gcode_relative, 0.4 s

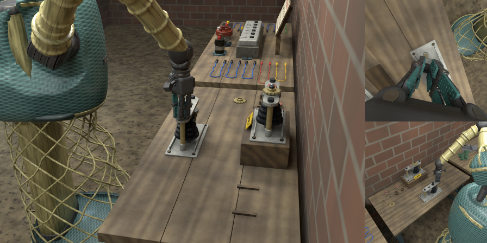R 536 -260 161, -1 0 -100, -63 78 1, 15. Base. Camera 663 -1577 784, -8 89 -44, 100 8 -3

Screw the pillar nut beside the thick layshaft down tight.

G91 G1 X-0.7 Y0.6 Z-0.1 A-0.1 B0.0 C-20.4 S0.0
